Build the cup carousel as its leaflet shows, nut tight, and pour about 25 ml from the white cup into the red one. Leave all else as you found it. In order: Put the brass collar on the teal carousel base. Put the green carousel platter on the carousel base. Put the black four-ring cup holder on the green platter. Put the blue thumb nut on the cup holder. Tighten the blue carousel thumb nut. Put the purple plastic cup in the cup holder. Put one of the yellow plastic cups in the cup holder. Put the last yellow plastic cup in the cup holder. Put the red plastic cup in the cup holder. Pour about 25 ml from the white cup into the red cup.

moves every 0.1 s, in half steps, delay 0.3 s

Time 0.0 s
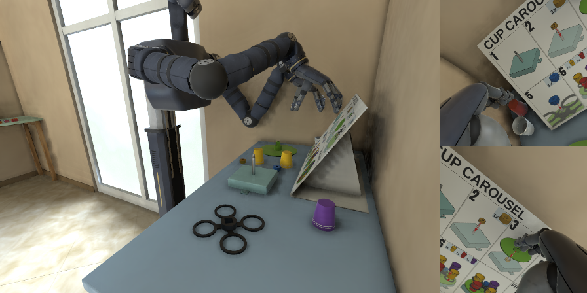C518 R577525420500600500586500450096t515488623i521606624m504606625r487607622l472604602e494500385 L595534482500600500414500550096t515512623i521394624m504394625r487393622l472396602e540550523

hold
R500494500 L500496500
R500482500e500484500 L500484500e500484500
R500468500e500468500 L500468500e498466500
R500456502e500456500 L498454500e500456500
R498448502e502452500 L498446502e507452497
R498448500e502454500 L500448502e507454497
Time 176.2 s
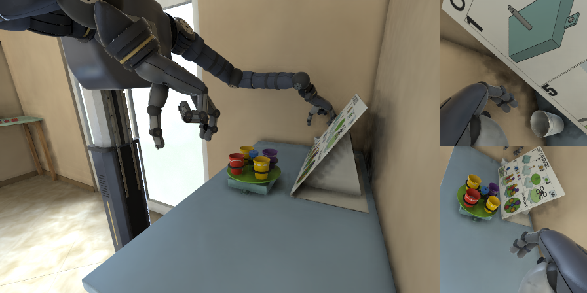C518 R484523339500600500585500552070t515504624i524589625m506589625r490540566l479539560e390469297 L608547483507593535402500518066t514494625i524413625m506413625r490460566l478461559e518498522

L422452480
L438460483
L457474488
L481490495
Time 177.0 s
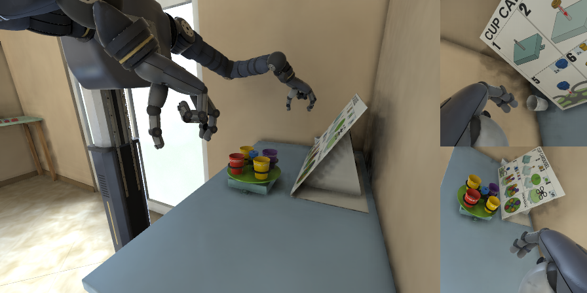C518 R484523339500600500585500552070t515504624i524589625m506589625r490540566l479539560e390469297 L585532477506593535402500518066t514494625i524413625m506413625r490460566l478461559e514489533

hold
hold
hold
hold
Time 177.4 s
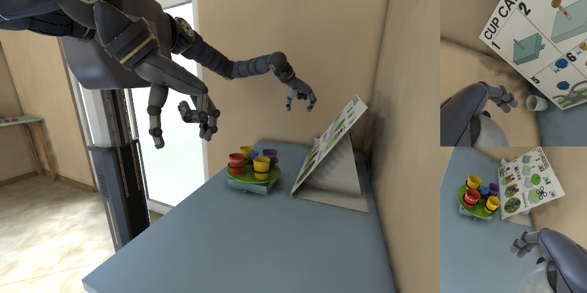C518 R484523339500600500585500552070t515504624i524589625m506589625r490540566l479539560e390469297 L585532477506594535402500518066t514494625i524413625m506413625r490460566l478461559e514489533

hold
hold
hold
hold
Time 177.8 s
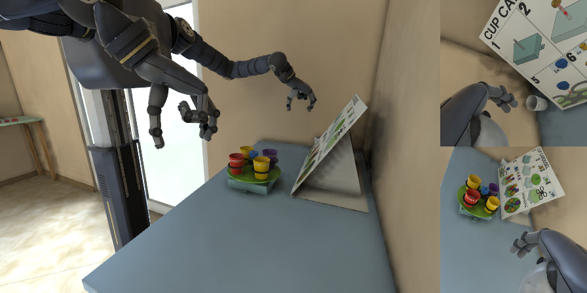C518 R484523339500600500585500552070t515504624i524589625m506589625r490540566l479539560e390469297 L585532477506594535402500518066t514494625i524413625m506413625r490460566l478461559e514489533

hold
hold
hold
hold
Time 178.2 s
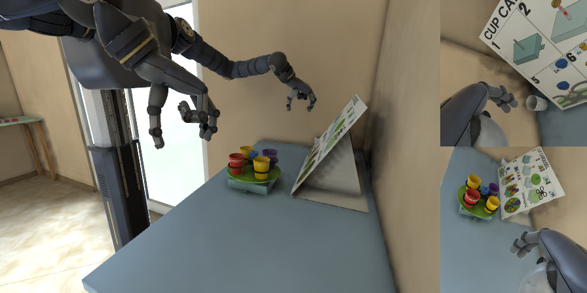C518 R484523339500600500585500552070t515504624i524589625m506589625r490540566l479539560e390469297 L585532477506594535402500518066t514494625i524413625m506413625r490460566l478461559e514489533

hold
hold
hold
hold
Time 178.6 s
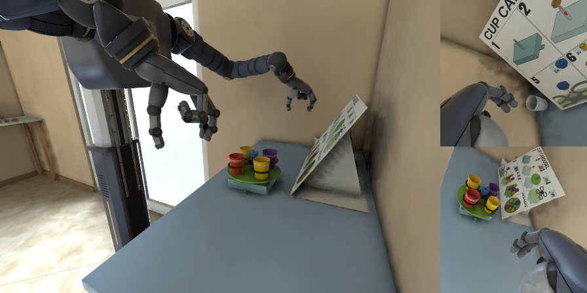C518 R484523339500600500585500552070t515504624i524589625m506589625r490540566l479539560e390469297 L585532477506594535402500518066t514494625i524413625m506413625r490460566l478461559e514489533

done
